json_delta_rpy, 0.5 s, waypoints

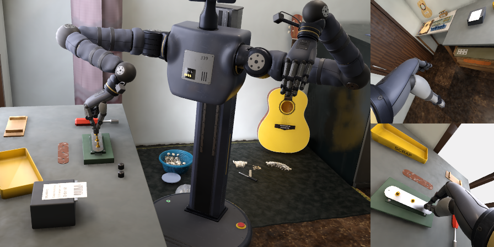R 432 -239 76, 1 0 -100, 57 -82 1, 0, tips 14 40 125, 16 53 126, 6 44 68, -10 40 60, -21 40 54. L 372 411 345, 0 0 -100, -100 0 0, 96, tips 15 12 123, 21 -106 124, 4 -106 125, -13 -107 122, -28 -104 102. Camera 1607 669 740, -83 -39 -40, -45 89 6

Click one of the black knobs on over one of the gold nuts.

{"right": {"position": {"x": -0.7, "y": -0.8, "z": -2.6}, "rotation": {"roll": 0.0, "pitch": 0.7, "yaw": 0.1}, "grip": 0.19, "thumb": {"thumb_x": 1.5, "thumb_y": -16.1, "thumb_z": -0.8}, "index": {"index_x": -1.1, "index_y": 16.9, "index_z": -1.5}, "middle": {"middle_x": 0.0, "middle_y": 0.0, "middle_z": 5.6}, "ring": {"ring_x": 0.0, "ring_y": 1.0, "ring_z": 5.0}, "little": {"little_x": 0.2, "little_y": -0.1, "little_z": 3.9}}, "left": {"position": {"x": 1.9, "y": -1.0, "z": 0.2}, "rotation": {"roll": 0.1, "pitch": 0.1, "yaw": 0.0}}}
